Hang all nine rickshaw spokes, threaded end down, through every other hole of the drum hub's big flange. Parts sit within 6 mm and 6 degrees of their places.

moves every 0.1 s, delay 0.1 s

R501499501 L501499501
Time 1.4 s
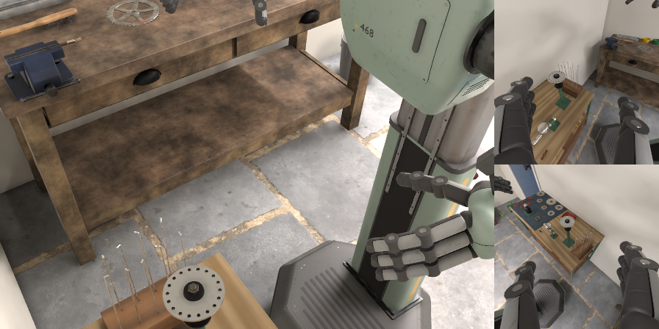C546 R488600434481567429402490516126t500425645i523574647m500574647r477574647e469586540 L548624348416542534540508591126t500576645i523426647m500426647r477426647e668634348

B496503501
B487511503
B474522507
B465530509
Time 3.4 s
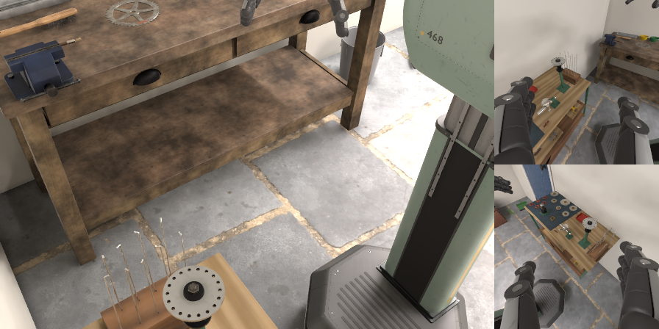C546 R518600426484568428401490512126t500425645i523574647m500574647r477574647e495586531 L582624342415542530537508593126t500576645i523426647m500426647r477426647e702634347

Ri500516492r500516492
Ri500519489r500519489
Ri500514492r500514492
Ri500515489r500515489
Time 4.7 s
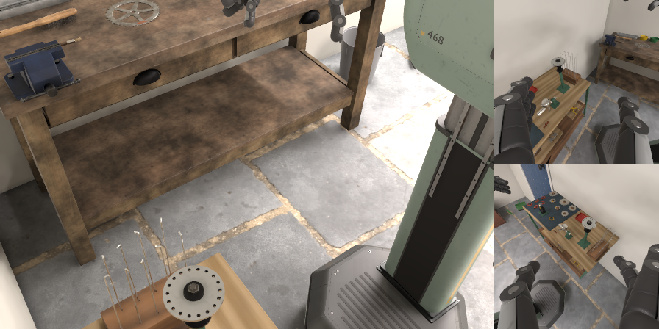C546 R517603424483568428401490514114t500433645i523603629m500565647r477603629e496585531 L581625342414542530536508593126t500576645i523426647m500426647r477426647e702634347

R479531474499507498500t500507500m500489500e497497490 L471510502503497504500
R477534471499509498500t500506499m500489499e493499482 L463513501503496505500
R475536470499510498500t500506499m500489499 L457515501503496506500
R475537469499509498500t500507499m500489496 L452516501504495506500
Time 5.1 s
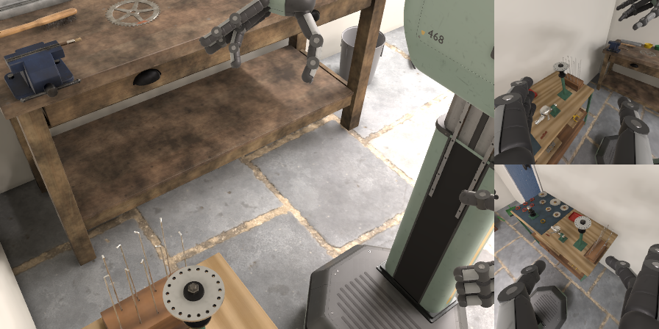C546 R508615413477568430403493525093t500442646i523603629m500552647r477603629e494584527 L568630342411536527532506595126t500576645i523426647m500426647r477426647e700632343

R475536469499509498500t500508500m500489492 L452517502505495506500
R478533473499509498500t500508500m500489488 L457515502504495506500
R481529476498508499500t500509498m500489487 L463513503504496505500
R482527478498507499500t500509495m500490491 L469511502504496504500
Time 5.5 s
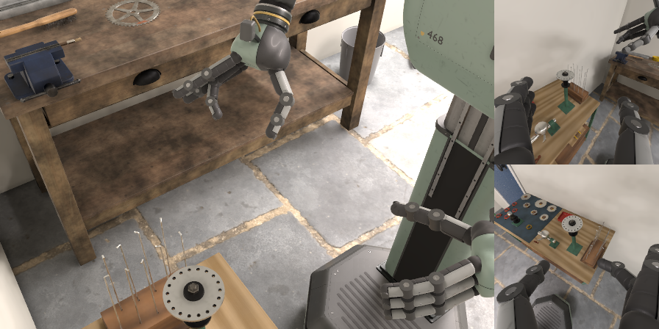C546 R497631399471568433407496537071t500449645i523603629m500537639r477603629e489591514 L547637342407528523525503597126t500576645i523426647m500426647r477426647e691621331

R481527478499507499500t500509492m500490496 L474510501503496504500e456430471
R482525479499507499500t500509489m500490499 L478509501502497503500e453447479
R486522482499506499500t500510488m500489500 L481508504502498503500e455464484
R489516487499504499500t500510491m500495500 L486504503e466478490
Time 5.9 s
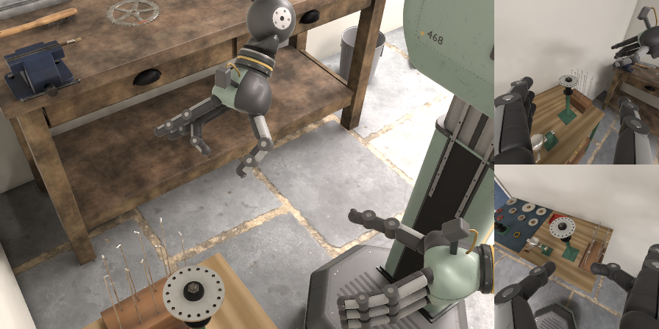C546 R489643389465568436412498547048t500460638i523603629m500526631r477603629e487598504 L535643341405523519520501598126t500576645i523426647m500426647r477426647e674596320

R494509493499502499500t500509495m500495500 L493502502501499501500e479491495
R498503498t500507498 Le491497498
Rt500506500
Rt500506500
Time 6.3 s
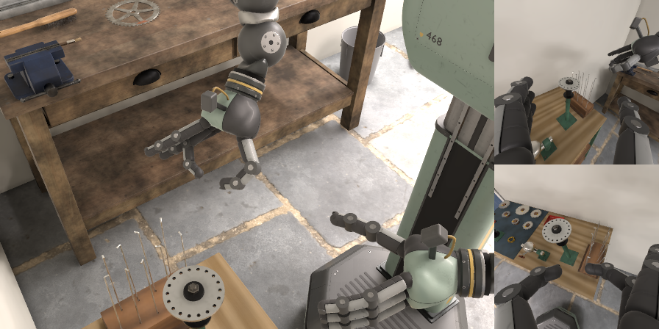C546 R485649385463568437413500550030t500471629i523603629m500519631r477603629e487601501 L531644341404521518519500598126t500576645i523426647m500426647r477426647e666591318

Rt500506500 L500499501
Rt500505500
Rt500505500
Rt500500499m500499499
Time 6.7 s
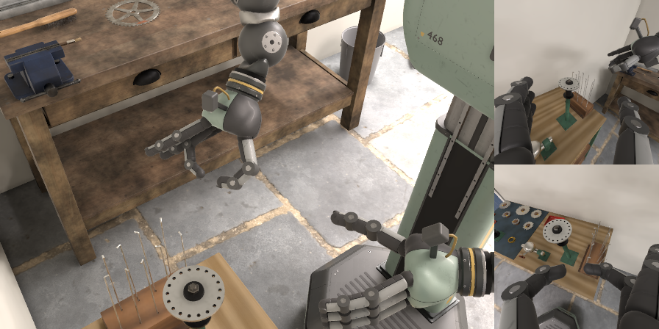C546 R485649385463568437413500550023t500477629i523603629m500518631r477603629e487601501 L531644341404521518519500598126t500576645i523426647m500426647r477426647e665590317

Rt500502498i500498501m500494497r500498501
Rt500501500i500499500m500499500r500499500
R501498502t500502500m500498500 L502498502
R502498503t500502501i500502499m500503501r500502499 L503498503
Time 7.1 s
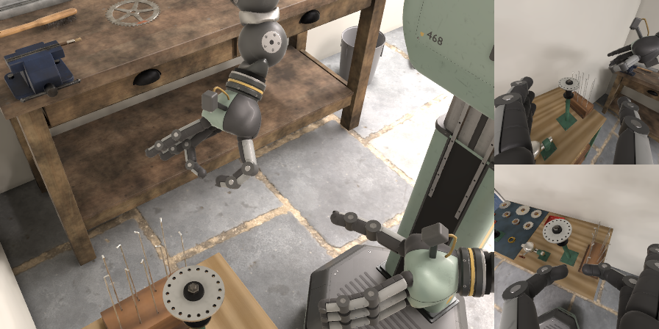C546 R485649385463568437413500550018t500479628i523601630m500514629r477601630e487601501 L531644341404521518519500598126t500576645i523426647m500426647r477426647e665591317

L502498502
hold
hold
hold
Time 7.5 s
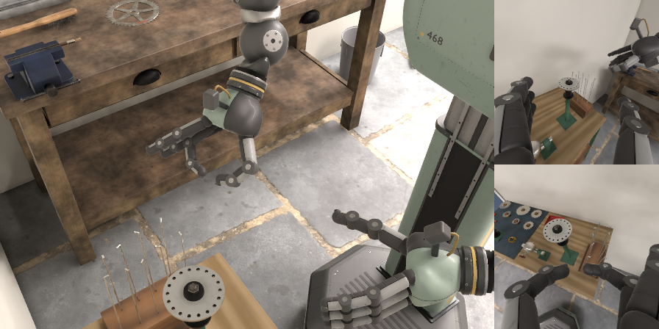C546 R486648385463568437413500550019t500481629i523603629m500517630r477603629e487601501 L531643341404521518519500598126t500576645i523426647m500426647r477426647e666591318

R500499501500501500500
R500500501500503500500 L501499502
R500501500500506500500
R500502500500510500500e500491481
R500504499501514499500e502482473
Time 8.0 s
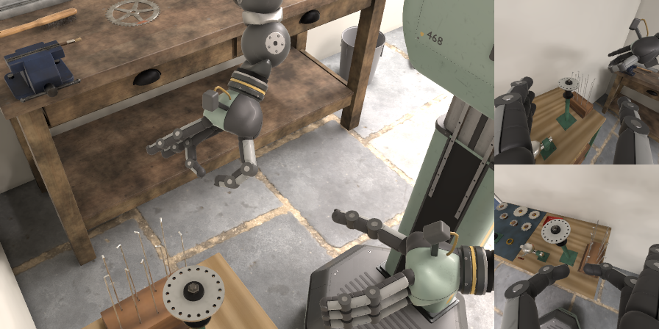C546 R485649385460568438416500554019t500481629i523603629m500517630r477603629e487601498 L531643342404521518519500598126t500576645i523426647m500426647r477426647e666591318

R500505498501517499500e504479465
R499505498501518499500e507476460
R499505498501517499500e509477462
R498505499501518499500e512477461
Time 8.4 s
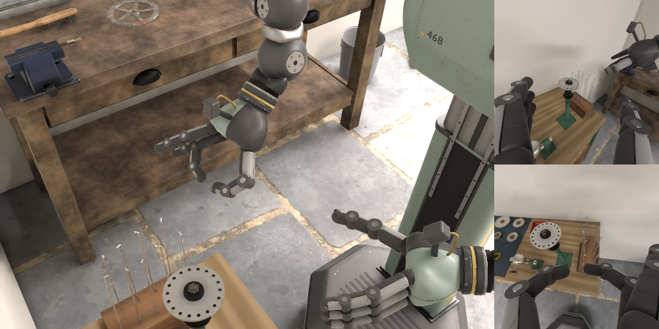C546 R485651384448569450431500572019t500481629i523603629m500517630r477603629e488592485 L531643341404521518518500598126t500576645i523426647m500426647r477426647e666591318

R498504499501518499500e515477460
R499504499501518500500e519474460
R499506499501517500500e522474462
R498509498500515500500e520482467
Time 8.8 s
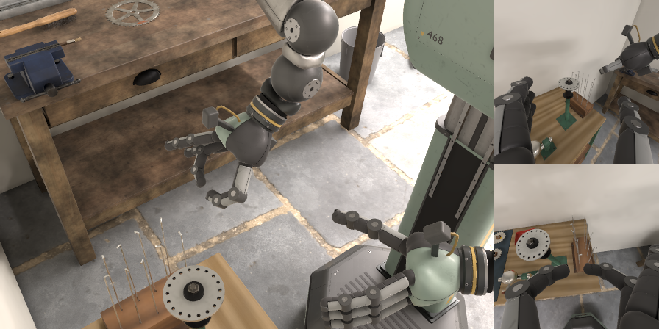C546 R483653383438570466452500588019t500481629i523603629m500517630r477603629e495581468 L531643341404521518519500598126t500576645i523426647m500426647r477426647e666590318

R497514499500513499500e516493473
R495525499500508499500e512499478
R494534498500504500500e511502480
R493536498e508506483
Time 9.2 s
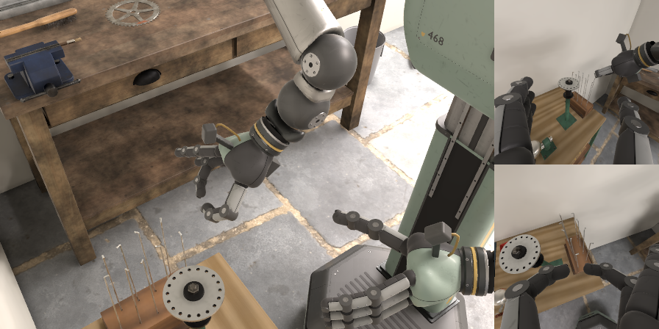C546 R482660382433570478469500595019t500481629i523603629m500517630r477603629e502576456 L532643341404521518519500598126t500576645i523426647m500426647r477426647e666591318

R492535498e502514489
R490528498
R489521498
R489511498
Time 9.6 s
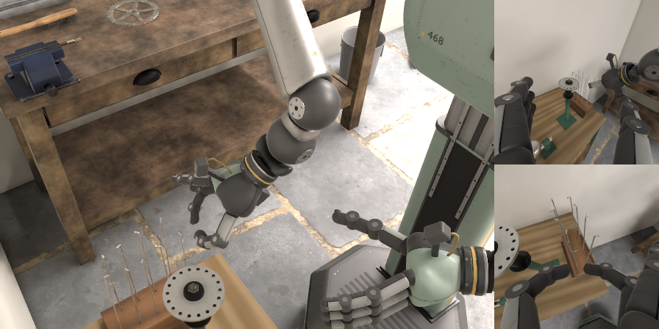C546 R477675380432570479470500596019t500481629i523603629m500517630r477603629e504581451 L531644341404521518519500598126t500576645i523426647m500426647r477426647e666591318

R490505498e495511503
R494502499
R498500501
hold
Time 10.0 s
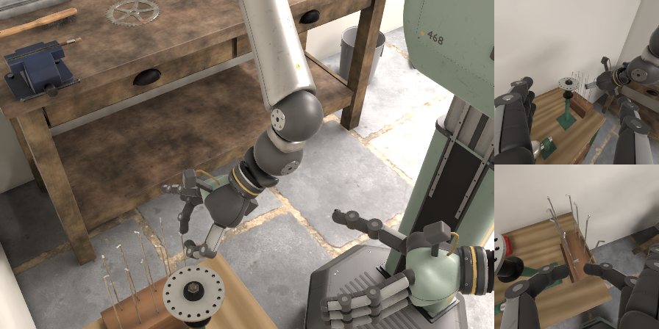C546 R473679379432570479470500595019t500481629i523603629m500517630r477603629e502585451 L531643342404521518519500598126t500576645i523426647m500426647r477426647e666590318

R500499502
hold
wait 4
R500500501
hold
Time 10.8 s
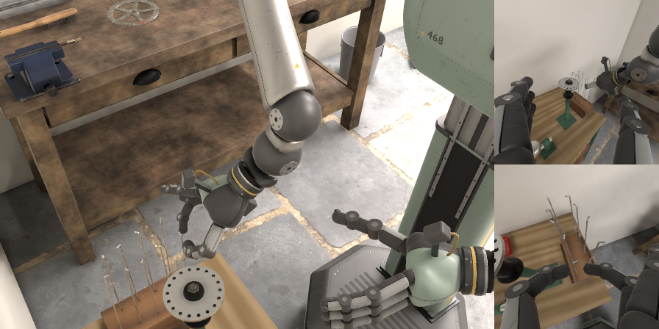C546 R473679379432570479470500595019t500481629i523603629m500517630r477603629e502585451 L531643341404521518519500598126t500576645i523426647m500426647r477426647e666590318

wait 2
Rt500504500m500497500
R500499502t500505500m500495500
Rt500505500
R500499501t500504500m500495500
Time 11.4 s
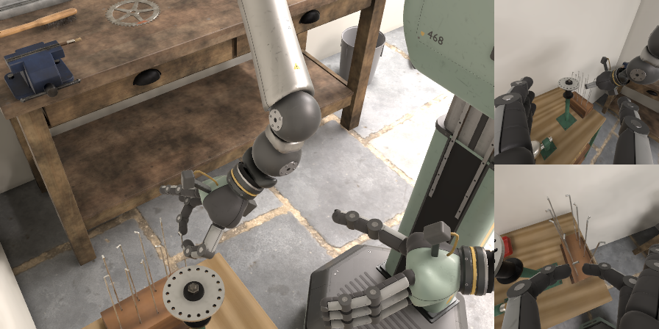C546 R473679379432570479470500595013t500484629i523603629m500515630r477603629e502585451 L531643341404521518519500598126t500576645i523426647m500426647r477426647e666590318

R500499501t500503500m500495500
Rt500503500m500495500
Rt500504500m500495500
Rt500504500m500495500
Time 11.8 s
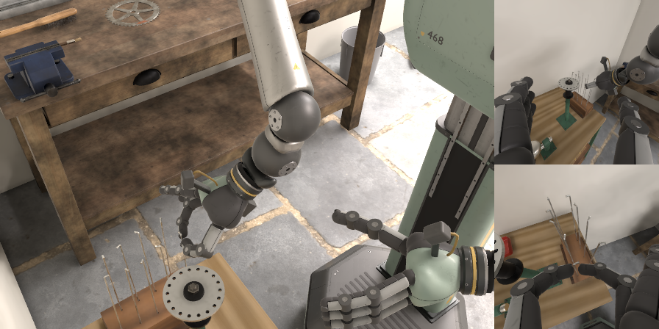C546 R473679379432570479470500595004t500487629i523603629m500509630r477603629e502585451 L531643341404521518519500598126t500576645i523426647m500426647r477426647e666590318

Rt500504500m500496500
Rt500504499m500497500
Rt500500499m500499499
Rt500502498i500498502m500495497r500498502
R500496502t500505497i500495504m500491495r500495504
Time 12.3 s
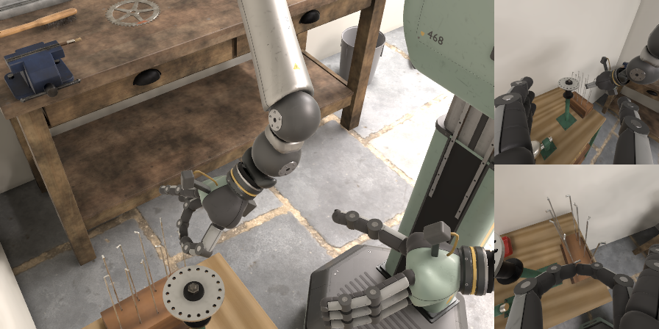C546 R473679379432570479470500595000t500491629i523603629m500506631r477603629e502585451 L531643341404521518519500598126t500576645i523426647m500426647r477426647e666590318

R500492502t500506496i500494505m500489494r500494505
R501481501i500494505m500490494r500494505
R501470501t500507496i500494505r500494505
R500461502i500494505r500494505
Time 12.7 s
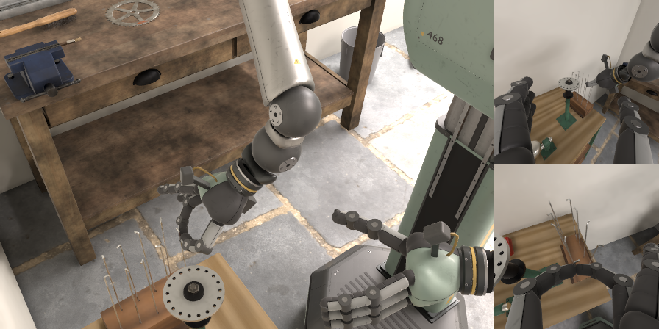C546 R473675379432570479470500595000t500491629i523597634m500505631r477597634e502583452 L531644341404521518519500598126t500576645i523426647m500426647r477426647e666590318

R501456502i500493505r500493505
R501456501e511467506
R500456501e515463505
R501455501i500497502r500497502e518463504
